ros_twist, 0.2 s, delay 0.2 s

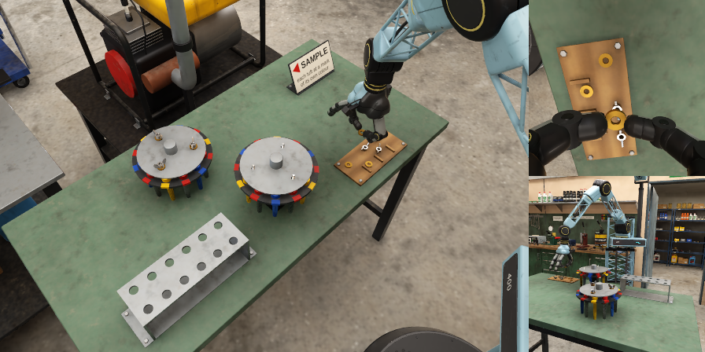R 519 -506 119, 1 0 -100, 79 -61 1, 15, tips 0 -21 158, 30 111 167, 0 17 160, -30 109 169. Base. Camera 499 382 1036, 21 -56 -80, -94 -35 0

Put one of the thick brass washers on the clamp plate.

twist: {linear: {x: 0.158, y: 0.134, z: 0.091}, angular: {x: -0.01, y: -0.01, z: 0.14}}
gripper: {position: 0.000}
thumb: {thumb_x: 0.000, thumb_y: 0.000, thumb_z: 0.000}
index: {index_x: 0.000, index_y: 0.000, index_z: 0.000}
middle: {middle_x: 0.000, middle_y: 0.000, middle_z: 0.000}
ring: {ring_x: 0.000, ring_y: 0.000, ring_z: 0.000}
cmd_vel: {linear: {x: 0.000, y: 0.000}, angular: {z: 0.00}}
